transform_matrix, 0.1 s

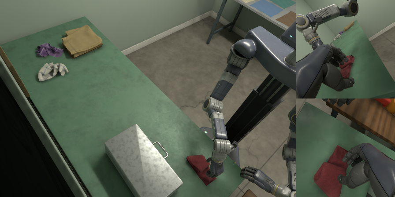R 456 124 897, -5 -41 -91, 11 91 -41, 35, tips 15 22 124, 21 72 125, 4 72 125, -12 73 122, -28 75 109. L 330 275 923, 10 -46 -88, -18 86 -47, 45, tips 15 -17 124, 21 -77 125, 4 -77 125, -13 -77 121, -28 -79 109. Base. Camera 1059 201 2041, -39 -45 -80, -83 55 10
right matrix: -0.993 0.110 -0.048 0.456 0.120 0.906 -0.407 0.124 -0.001 -0.410 -0.912 0.897; gripper: 0.035; thumb: 0.015 0.022 0.124; index: 0.021 0.072 0.125; middle: 0.004 0.072 0.125; ring: -0.012 0.073 0.122; little: -0.028 0.075 0.109
left matrix: -0.979 -0.179 0.095 0.330 -0.202 0.863 -0.463 0.275 0.001 -0.472 -0.881 0.923; gripper: 0.045; thumb: 0.015 -0.017 0.124; index: 0.021 -0.077 0.125; middle: 0.004 -0.077 0.125; ring: -0.013 -0.077 0.121; little: -0.028 -0.079 0.109
base: 0.000 0.000 0.000

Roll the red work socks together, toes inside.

right matrix: -0.989 0.141 -0.041 0.455 0.146 0.953 -0.266 0.117 0.001 -0.269 -0.963 0.903; gripper: 0.038; thumb: 0.015 0.021 0.124; index: 0.021 0.073 0.125; middle: 0.004 0.073 0.125; ring: -0.012 0.074 0.122
left matrix: -0.979 -0.179 0.095 0.331 -0.203 0.863 -0.463 0.276 0.001 -0.472 -0.881 0.923; thumb: 0.015 -0.016 0.124; little: -0.028 -0.080 0.109
